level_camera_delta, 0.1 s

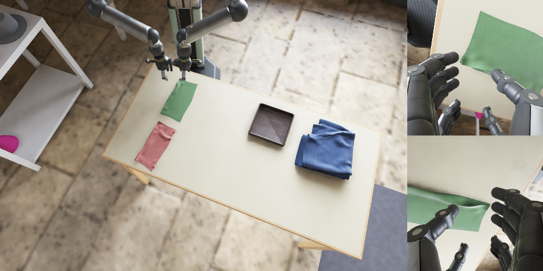R -268 1339 950, 8 100 0, 6 -1 100, 48, tips 0 -33 145, 23 32 147, 0 32 147, -23 32 147. L -161 1338 945, -9 100 1, -5 1 -100, 48, tips 0 33 145, 23 -32 146, 0 -32 146, -23 -32 147. Base. Camera 1443, -3 93 38, 100 3 0

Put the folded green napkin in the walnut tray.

R499500500500500500501t500500500i500499500m500500500r500499500 L499500500500500500501t500500500i500501500m500501500r500501500 B527553450
